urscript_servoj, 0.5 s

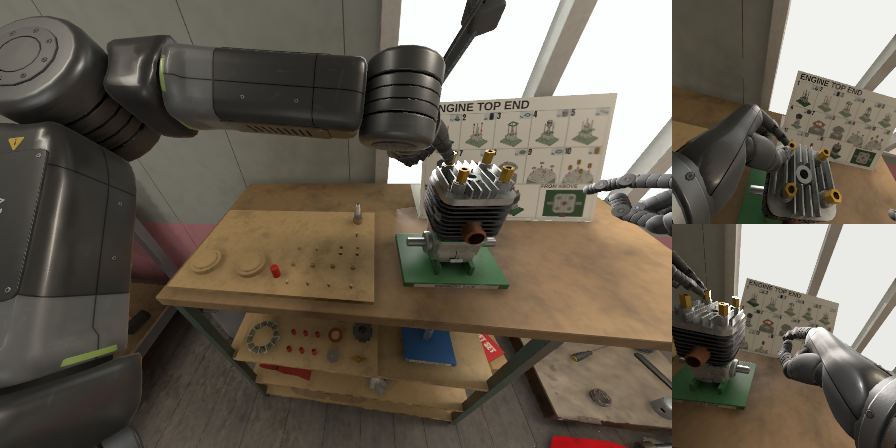R joints -18 117 38 121 -104 24 -110, 527 -191 179, 29 48 -82, 92 9 38, 0, tips 33 78 94, 29 110 121, 5 40 64, -10 38 59, -22 37 55. L joints 143 29 -108 109 66 -67 148, 578 34 244, 51 -57 -64, -75 -66 0, 0, tips 13 -40 122, 17 -54 124, 7 -44 65, -10 -42 57, -22 -41 52. Torso joints 170. Base. Head 25 30. Camera 166 39 410, 68 36 -64, 41 -91 -8
servoj([-0.3136, 2.0434, 0.6607, 2.1202, -1.8158, 0.4163, -1.9259]) # right
rq_move(255) # right
set_thumb([0.033, 0.078, 0.094]) # right
set_index([0.029, 0.110, 0.121]) # right
set_middle([0.005, 0.040, 0.064]) # right
set_ring([-0.010, 0.038, 0.059]) # right
set_little([-0.022, 0.037, 0.055]) # right
servoj([2.4897, 0.5052, -1.8914, 1.9042, 1.1582, -1.1759, 2.5751]) # left
rq_move(255) # left
set_thumb([0.013, -0.040, 0.122]) # left
set_index([0.017, -0.054, 0.124]) # left
set_middle([0.007, -0.044, 0.065]) # left
set_ring([-0.010, -0.042, 0.057]) # left
set_little([-0.022, -0.041, 0.052]) # left
set_torso([0.170])
set_base([0.000, 0.000, 0.0000])
set_head([0.4355, 0.5249])

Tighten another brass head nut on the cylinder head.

servoj([-0.3163, 2.0425, 0.6605, 2.1219, -1.8225, 0.4159, -1.9210]) # right
set_thumb([0.032, 0.078, 0.094]) # right
set_ring([-0.010, 0.037, 0.059]) # right
servoj([2.5031, 0.4933, -1.8966, 1.8855, 1.1753, -1.1664, 2.5645]) # left
rq_move(206) # left
set_thumb([0.015, -0.024, 0.124]) # left
set_index([0.015, -0.069, 0.125]) # left
set_middle([0.006, -0.044, 0.073]) # left
set_ring([-0.010, -0.040, 0.064]) # left
set_little([-0.022, -0.040, 0.058]) # left
set_torso([0.171])
set_base([0.000, 0.000, -0.0008])
